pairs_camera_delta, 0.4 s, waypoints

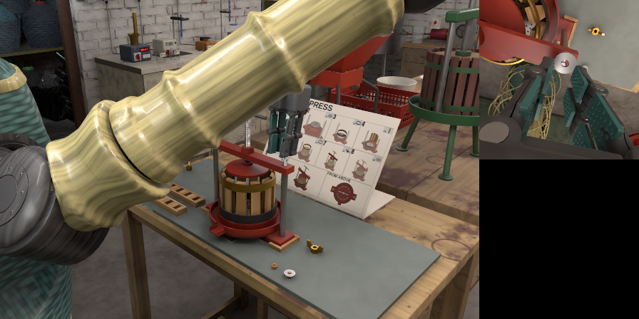R 99 -30 1030, -10 95 30, 71 28 -65, 24. Base. Camera 652, 0 -92 -39

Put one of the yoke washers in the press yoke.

position x=+1 y=+2 z=+1 grip=-2 | base forward=+0 left=+0 turn_left=+0.0
